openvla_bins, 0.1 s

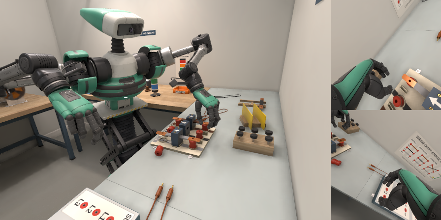R -208 72 477, 6 93 36, 88 13 -46, 38, tips 15 20 124, 23 73 126, 6 74 125, -10 40 66, -21 39 60. L 161 53 701, 7 93 36, -64 -24 73, 29, tips 15 -25 124, 24 -69 125, 6 -69 125, -10 -40 66, -21 -39 59. Base. Camera 1216, -6 -93 -36

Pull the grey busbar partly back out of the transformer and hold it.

128 128 128 128 128 128 102 128 128 128 128 128 128 128 128 128 128 128 128 128 128 128 124 131 127 130 152 137 77 128 128 128 128 128 128 128 128 128 128 128 128 128 128 128 128 128 128
